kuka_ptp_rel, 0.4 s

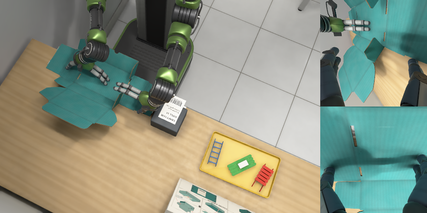R joints -29 8 83 -39 -100 -66, 492 -75 3, 14 2 -99, -9 100 1, 126, tips 0 -95 132, 12 95 133, -12 93 134. L joints 10 8 90 15 -92 -100, 538 158 86, 9 -81 -58, 12 59 -80, 126, tips 0 88 138, 12 -83 142, -12 -83 142. Torso joints 723. Base. Camera 954 470 1489, -30 -12 -95, -43 90 2

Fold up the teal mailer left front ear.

R: PTP_REL {A1 0.07, A2 0.18, A3 -0.65, A4 0.06, A5 0.38, A6 0.22}
R: SET_index({index_x 0.0, index_y 0.2, index_z -1.0})
L: PTP_REL {A1 8.85, A2 -12.88, A3 10.87, A4 14.13, A5 3.42, A6 -8.68}
L: SET_thumb({thumb_x 0.0, thumb_y -6.1, thumb_z 3.9})
